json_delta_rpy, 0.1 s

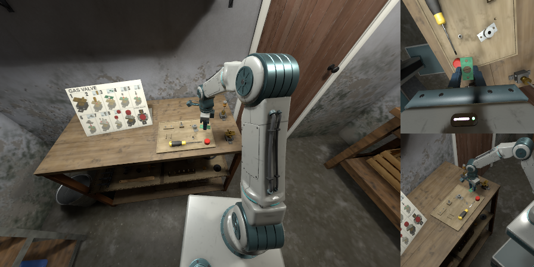R 537 164 125, 0 0 -100, 100 -6 0, 27. Camera 0 156 691, 64 4 -77, 7 -100 0

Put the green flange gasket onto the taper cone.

{"arm": {"position": {"x": 2.1, "y": -24.3, "z": 0.5}, "rotation": {"roll": 0.0, "pitch": 0.0, "yaw": 2.2}, "grip": 0.19}}
